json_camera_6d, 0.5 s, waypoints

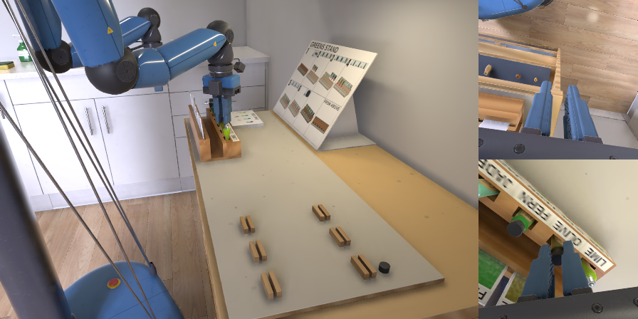R -46 -120 928, 3 90 43, 90 16 -40, 15. L -292 -262 1159, 4 91 42, -22 -40 89, 19. Base. Camera 387, -3 -90 -43
{"right": {"position": [-0.046, -0.120, 0.928], "rotation": [0.428, -0.399, 0.811, 0.903, 0.159, -0.398], "gripper": 0.015}, "left": {"position": [-0.292, -0.262, 1.159], "rotation": [-0.974, 0.129, -0.185, -0.222, -0.402, 0.888], "gripper": 0.019}, "base": [0.000, 0.000, 0.000]}

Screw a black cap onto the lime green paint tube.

{"right": {"position": [-0.045, -0.119, 0.928], "rotation": [0.426, -0.400, 0.811, 0.904, 0.156, -0.398], "gripper": 0.025}, "left": {"position": [-0.291, -0.262, 1.159], "rotation": [-0.974, 0.128, -0.186, -0.222, -0.401, 0.889], "gripper": 0.019}, "base": [0.000, 0.000, 0.000]}
